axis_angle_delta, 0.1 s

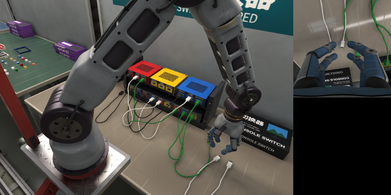R 614 -363 917, 1 0 -100, 22 98 0, 27, tips 19 -21 147, 18 21 147, -18 21 147, -18 -21 147. Base. Camera 66 -386 1481, 66 46 -59, 58 -81 2

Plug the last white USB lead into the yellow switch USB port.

position: 0.0 0.3 -4.3; rotation: 0.00 0.00 -1.00 1.5; index: 0.0 0.0 0.0; middle: 0.0 0.0 0.0; ring: 0.0 0.0 0.0
